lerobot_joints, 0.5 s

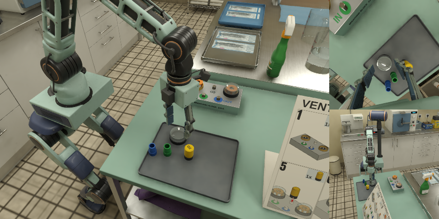R joints 3 20 0 99 0 61 -70, 509 -21 927, 1 0 -100, 92 -39 1, 70. Torso joints 242. Base. Camera 691 -461 1452, -34 64 -69, 90 44 -3
{"j1.pos": 2.6, "j2.pos": 19.7, "j3.pos": 0.0, "j4.pos": 98.9, "j5.pos": 0.0, "j6.pos": 61.0, "j7.pos": -69.7, "grip.pos": 50, "t1.pos": 241.6, "forward.pos": 0.0, "left.pos": 0.0, "turn_left.pos": 0.0}

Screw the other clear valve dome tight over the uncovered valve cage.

{"j1.pos": 2.7, "j2.pos": 22.1, "j3.pos": 0.1, "j4.pos": 101.8, "j5.pos": 0.0, "j6.pos": 55.6, "j7.pos": -69.7, "grip.pos": 50, "t1.pos": 241.6, "forward.pos": -0.1, "left.pos": 0.2, "turn_left.pos": 0.0}
